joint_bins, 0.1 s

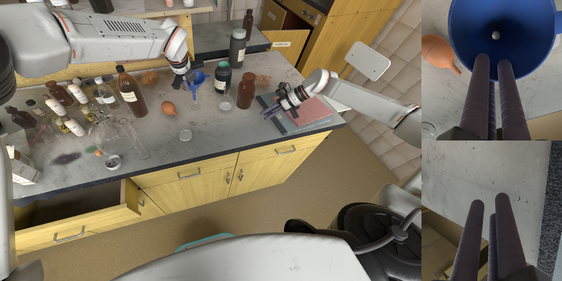R joints 72 81 96 93 106 73 -64, 593 -404 50, 20 62 -76, 71 -63 -32, 19. L joints 121 4 52 75 104 58 43, 731 -86 170, 34 -17 -93, -4 -98 17, 15. Torso joints 781. Camera 126 -22 628, 55 -15 -82, -26 -97 0

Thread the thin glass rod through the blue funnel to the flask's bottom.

128 128 128 128 128 128 128 41 128 128 128 128 128 128 128 61 128
